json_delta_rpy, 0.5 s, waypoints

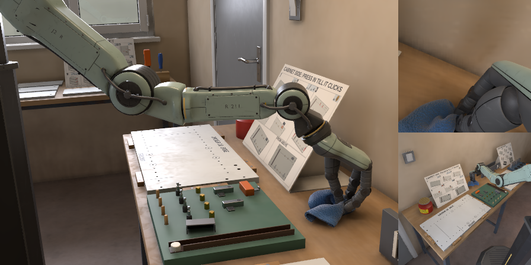R 771 328 14, 0 -1 -100, 90 43 0, 0, tips 19 46 150, 27 64 151, 5 61 150, -16 59 146. Base. Camera 1021 -616 457, -54 79 -28, 83 55 -4

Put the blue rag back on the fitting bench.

{"arm": {"position": {"x": -3.4, "y": 1.8, "z": 5.3}, "rotation": {"roll": -0.1, "pitch": 0.1, "yaw": 0.0}, "grip": 0.45, "thumb": {"thumb_x": 0.7, "thumb_y": -29.8, "thumb_z": -2.1}, "index": {"index_x": -0.5, "index_y": 26.4, "index_z": -1.6}, "middle": {"middle_x": 0.2, "middle_y": 27.9, "middle_z": -0.7}, "ring": {"ring_x": 0.2, "ring_y": 35.5, "ring_z": 0.3}}}
